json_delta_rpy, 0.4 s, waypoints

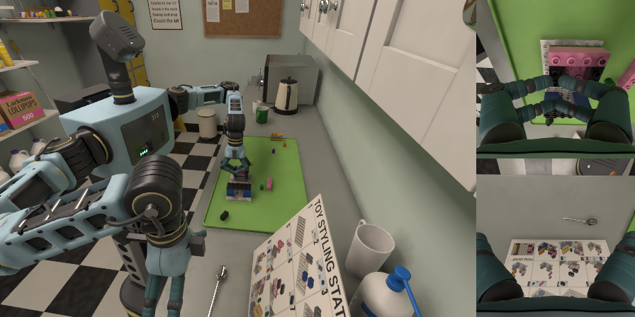R 466 -352 222, 0 0 -100, -25 97 0, 112, tips 19 -95 113, 19 94 113, -19 94 113, -19 -94 113. L 352 180 57, 4 -15 -99, 96 28 0, 6, tips 19 11 109, 19 -11 109, -19 -6 108, -19 6 108. Base. Camera 646 -520 636, -31 77 -55, 93 37 0

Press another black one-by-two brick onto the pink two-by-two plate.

{"right": {"position": {"x": 0.2, "y": 0.6, "z": 0.1}, "rotation": {"roll": 0.0, "pitch": -0.2, "yaw": 0.0}, "index": {"index_x": 0.0, "index_y": 0.3, "index_z": -0.2}, "middle": {"middle_x": 0.0, "middle_y": 0.3, "middle_z": -0.3}, "ring": {"ring_x": 0.0, "ring_y": -0.3, "ring_z": -0.2}}, "left": {"position": {"x": 0.1, "y": 0.6, "z": 1.8}, "rotation": {"roll": -0.1, "pitch": 0.0, "yaw": 0.1}, "grip": 0.21, "thumb": {"thumb_x": 0.0, "thumb_y": 9.0, "thumb_z": 0.2}, "index": {"index_x": 0.0, "index_y": -10.3, "index_z": -0.4}, "middle": {"middle_x": 0.0, "middle_y": -13.1, "middle_z": 0.3}, "ring": {"ring_x": 0.0, "ring_y": 12.8, "ring_z": 0.8}}, "base": {"forward": 0.8, "left": -0.8, "turn_left": 0.0}}
